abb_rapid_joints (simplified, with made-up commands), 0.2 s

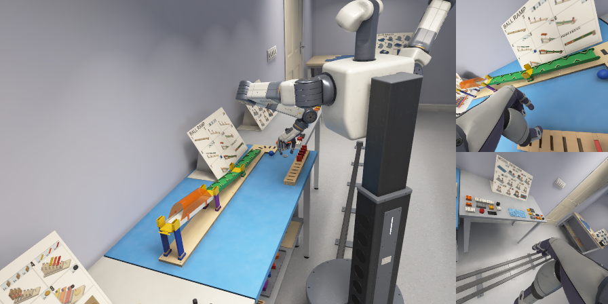R joints -7 146 -40 123 60 9 70, 409 -472 334, 0 0 -100, 100 0 0, 96, tips 15 -12 123, 21 106 124, 4 106 125, -13 107 122, -28 104 102. L joints 83 22 -120 118 -116 102 -2, 390 148 121, 2 0 -100, -27 -96 0, 22, tips 15 -21 124, 15 -73 125, 6 -43 74, -10 -40 66, -21 -39 60. Torso joints 789. Base. Camera -959 860 842, 87 -26 -42, -33 -94 -9
T_ROB_R: MoveAbsJ [-6.9,146.4,-39.9,122.6,60.3,9.2,70.2], v10, fine, tool0;
T_ROB_R: g_MoveTo 96.0;
T_ROB_R: Set_thumb [14.9,-12.0,123.1];
T_ROB_R: Set_index [21.1,105.6,124.2];
T_ROB_R: Set_middle [3.9,106.3,125.3];
T_ROB_R: Set_ring [-12.6,106.7,121.6];
T_ROB_R: Set_little [-28.1,104.4,102.2];
T_ROB_L: MoveAbsJ [82.6,21.7,-120.3,117.5,-116.0,102.0,-2.1], v10, fine, tool0;
T_ROB_L: g_MoveTo 22.4;
T_ROB_L: Set_thumb [15.0,-20.6,124.3];
T_ROB_L: Set_index [15.0,-72.8,125.4];
T_ROB_L: Set_middle [6.1,-43.2,74.2];
T_ROB_L: Set_ring [-9.7,-40.3,66.2];
T_ROB_L: Set_little [-21.3,-39.1,59.8];
Set_torso [789.2];
Set_base [0.0,0.0,0.0];

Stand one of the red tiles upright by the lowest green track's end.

T_ROB_R: MoveAbsJ [-6.9,146.4,-39.9,122.7,60.3,9.2,70.2], v10, fine, tool0;
T_ROB_L: MoveAbsJ [82.4,14.0,-121.7,111.4,-120.9,98.1,-12.9], v300, fine, tool0;
T_ROB_L: g_MoveTo 22.9;
T_ROB_L: Set_thumb [14.9,-20.6,124.5];
T_ROB_L: Set_index [14.7,-73.0,125.4];
T_ROB_L: Set_middle [6.0,-43.8,74.2];
T_ROB_L: Set_ring [-9.8,-40.3,66.4];
T_ROB_L: Set_little [-21.1,-39.4,59.7];
